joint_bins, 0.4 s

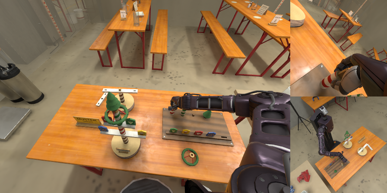R joints 67 59 -106 95 26 -40 83, 506 -293 86, 0 0 -100, 99 -14 0, 17, tips 13 25 103, 20 55 105, 5 55 105, -8 34 50, -18 34 45. Torso joints 685. Base. Head -13 50. Camera 126 -21 702, 63 -15 -76, -23 -97 0

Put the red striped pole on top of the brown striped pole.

144 134 119 138 141 126 122 10 128 128 128 128 128 128 128 128 128 128 129 127 128 129 127 127 128 128 128 128 128
